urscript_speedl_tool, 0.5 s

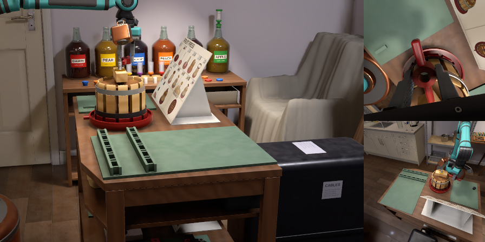R -210 377 1997, -1 100 0, 100 1 -8, 35. Camera 594, 0 30 95, 100 -1 0

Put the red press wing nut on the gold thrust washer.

speedl(in_tool([-0.062, -0.010, -0.044, 0.01, 0.01, -1.90]), a=5)
rq_move(252)
